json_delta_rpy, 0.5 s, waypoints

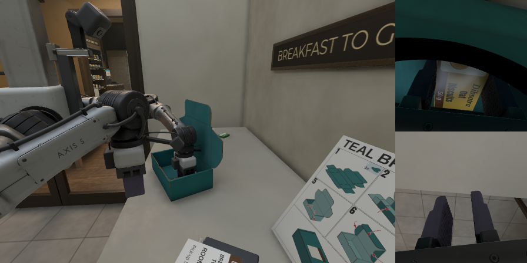R 301 -439 172, 0 0 -100, 0 -100 0, 26. L 475 -217 21, -1 0 -100, 14 -99 0, 54. Base. Camera 322 -816 408, 31 90 -30, 94 -33 -2

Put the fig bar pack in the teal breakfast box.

{"right": {"position": {"x": 0.3, "y": -0.2, "z": 0.1}}, "left": {"position": {"x": 0.0, "y": 0.0, "z": 0.1}, "rotation": {"roll": 0.1, "pitch": 0.1, "yaw": 0.0}, "grip": 0.77}, "base": {"forward": 0.1, "left": 0.0, "turn_left": 0.0}}
